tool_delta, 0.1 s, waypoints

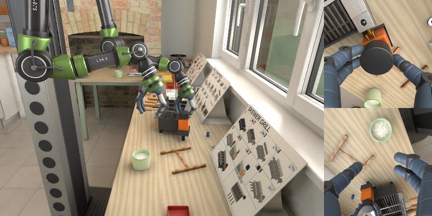R -43 370 837, -8 100 3, -91 -8 41, 51, tips 0 -35 145, 12 34 146, -12 34 146. L 120 472 1046, -1 100 0, 73 1 -68, 44, tips 0 30 145, 12 -30 147, -12 -31 147. Base. Camera 1371, 0 39 92, 100 -1 0

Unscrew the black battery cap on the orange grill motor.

R499500500500500500501t500500500i500501500m500501500 L499499500500501568508t500504499i500495500m500496499 B500500500
